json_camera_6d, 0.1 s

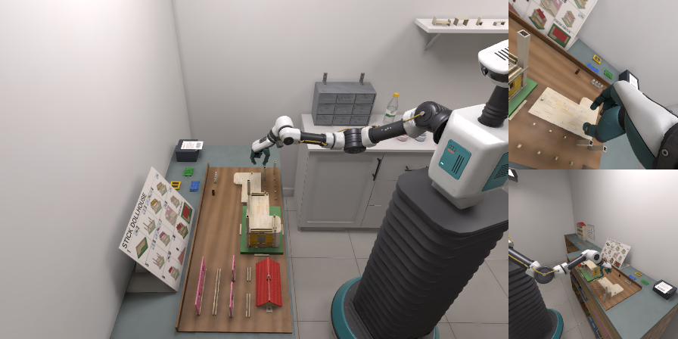R 25 -34 1529, -1 77 64, -100 -5 4, 15, tips 15 26 124, 15 69 125, 6 43 74, -10 40 65, -21 39 59. Base. Camera 1119, 0 -77 -63
{"arm": {"position": [0.025, -0.034, 1.529], "rotation": [-0.065, 0.634, -0.770, -0.998, -0.050, 0.043], "gripper": 0.015, "thumb": [0.015, 0.026, 0.124], "index": [0.015, 0.069, 0.125], "middle": [0.006, 0.043, 0.074], "ring": [-0.010, 0.040, 0.065], "little": [-0.021, 0.039, 0.059]}, "base": [0.000, 0.000, 0.000]}

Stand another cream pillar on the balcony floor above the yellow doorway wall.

{"arm": {"position": [0.042, -0.036, 1.577], "rotation": [-0.082, 0.633, -0.770, -0.997, -0.060, 0.057], "gripper": 0.016, "thumb": [0.014, 0.026, 0.124], "index": [0.015, 0.068, 0.125], "middle": [0.006, 0.043, 0.074], "ring": [-0.010, 0.040, 0.066], "little": [-0.021, 0.039, 0.059]}, "base": [0.000, 0.000, 0.000]}
